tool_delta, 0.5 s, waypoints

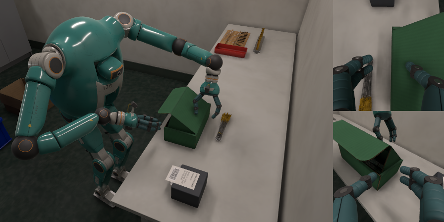R -49 762 853, 93 32 17, 26 -29 -92, 46, tips 0 -32 146, 12 31 146, -12 31 146. L 179 762 919, -15 87 -47, -92 6 40, 67, tips 0 44 146, 12 -40 146, -12 -40 147. Base. Camera 894, 0 63 78, 100 0 0

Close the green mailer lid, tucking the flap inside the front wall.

R537500481524477433501t500500500i500500500m500500500 L499500500500500500498t500498500i500500500m500500500 B500500500
